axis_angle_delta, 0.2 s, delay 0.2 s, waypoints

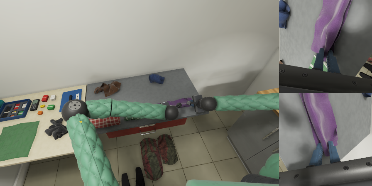R 656 -333 783, 64 -1 -77, 76 -9 64, 18. L 672 -118 784, 64 -8 -77, -77 2 -64, 11. Base. Camera 145 148 1645, 64 -13 -75, -28 -96 -7

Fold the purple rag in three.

right position: 0.0 0.1 0.3; rotation: -0.13 0.98 0.18 0.6; gripper: 2.2
left position: 0.0 0.1 0.4; rotation: -0.46 0.54 -0.71 0.7; gripper: 2.2
base: 0.0 0.0 0.0
